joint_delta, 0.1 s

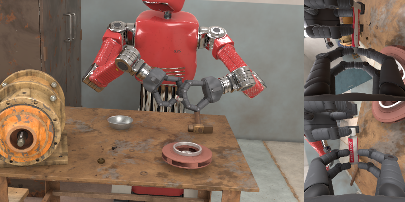R joints 81 11 -36 74 85 -84 120, 680 53 177, -2 81 -59, 24 -57 -79, 16, tips 19 -17 130, 18 15 130, -18 16 131, -18 -16 130. L joints 79 26 -37 72 104 -62 -69, 758 59 198, 26 -92 -30, 16 35 -92, 5, tips 18 12 131, 18 -9 131, -18 -5 129, -18 5 129. Torso joints 127. Camera 2022 -14 561, -96 -2 -28, -4 100 5

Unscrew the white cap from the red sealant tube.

R497499506494508502487502t500498500i500501500m500501500r500499500 L494497507497508500487495t500482487i500529476m500524481r500476481
